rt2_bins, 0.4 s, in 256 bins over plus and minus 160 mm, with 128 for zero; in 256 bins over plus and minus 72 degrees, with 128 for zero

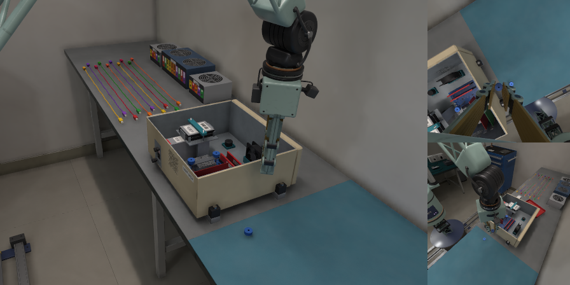R 803 175 991, 0 2 -100, -60 -80 -1, 21. Base. Camera 283 -414 1512, 44 73 -52, 87 -49 5

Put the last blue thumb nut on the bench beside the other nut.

0 130 103 59 128 128 96 235 128 128 128
